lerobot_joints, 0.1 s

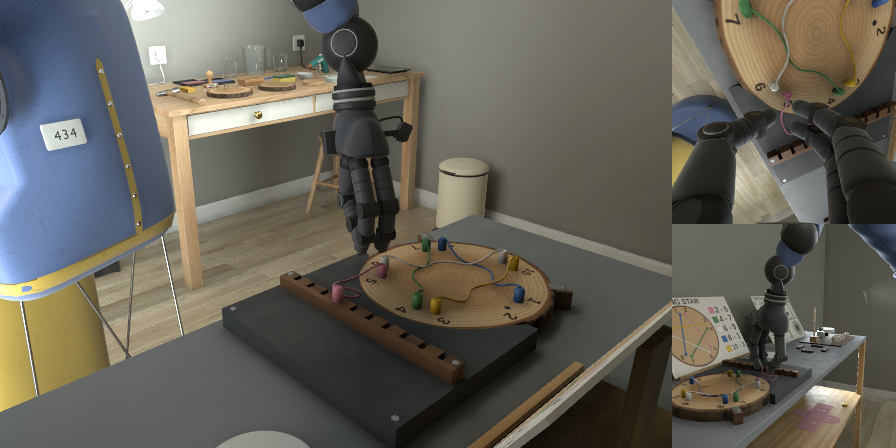R joints 137 5 -125 118 -55 22 -123, 640 39 62, 17 -14 -97, 72 -66 22, 18, tips 0 -21 177, 15 20 180, -15 19 178. Torso joints 481. Camera 958 -666 397, -43 82 -38, 89 46 -1
{"j1.pos": 137.4, "j2.pos": 5.1, "j3.pos": -125.4, "j4.pos": 118.0, "j5.pos": -54.7, "j6.pos": 22.1, "j7.pos": -122.6, "grip.pos": 12, "thumb_x.pos": 0.0, "thumb_y.pos": -21.0, "thumb_z.pos": 176.6, "index_x.pos": 15.2, "index_y.pos": 20.0, "index_z.pos": 179.5, "middle_x.pos": -15.2, "middle_y.pos": 19.4, "middle_z.pos": 178.0, "t1.pos": 481.2}

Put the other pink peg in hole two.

{"j1.pos": 137.9, "j2.pos": 9.3, "j3.pos": -126.0, "j4.pos": 117.9, "j5.pos": -55.8, "j6.pos": 25.9, "j7.pos": -115.8, "grip.pos": 12, "thumb_x.pos": 0.0, "thumb_y.pos": -20.8, "thumb_z.pos": 176.6, "index_x.pos": 15.2, "index_y.pos": 20.0, "index_z.pos": 178.4, "middle_x.pos": -15.2, "middle_y.pos": 19.5, "middle_z.pos": 177.8, "t1.pos": 481.4}
